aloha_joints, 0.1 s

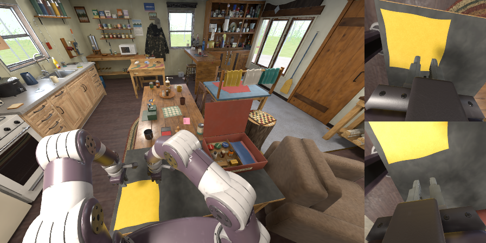R joints -41 30 30 86 0 34 -50, 373 85 190, 0 0 -100, 100 0 0, 22. L joints 15 16 37 104 0 23 75, 378 276 193, 0 0 -100, 100 0 0, 22. Torso joints 808. Base. Camera 25 -5 894, 77 -10 -63, -13 -99 0
[0.258, 0.279, 0.640, 1.818, -0.001, 0.406, 1.316, 0.24, -0.709, 0.518, 0.523, 1.507, 0.008, 0.591, -0.867, 0.23, 0.808, 0.000, 0.000, 0.000]

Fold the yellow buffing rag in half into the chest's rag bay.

[0.253, 0.281, 0.639, 1.816, -0.007, 0.408, 1.327, 0.24, -0.705, 0.517, 0.524, 1.507, 0.013, 0.589, -0.875, 0.23, 0.808, -0.013, 0.015, 0.040]
